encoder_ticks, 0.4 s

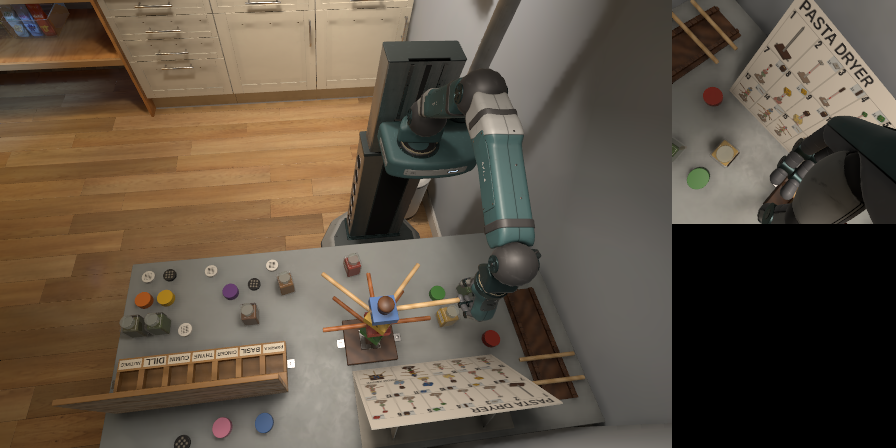R joints 5 33 74 73 -8, 592 0 321, -60 -5 -80, 80 2 -60, 17, tips 15 30 124, 21 64 125, 5 59 124. Torso joints 696. Base. Camera 842 -359 1115, -50 9 -86, 12 99 3
2103,2427,2888,2875,1963,17,15,30,124,21,64,125,5,59,124,696,0,0,2048

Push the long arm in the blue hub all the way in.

2122,2431,2887,2872,1945,18,15,30,124,21,64,125,-2,61,123,696,0,0,2048
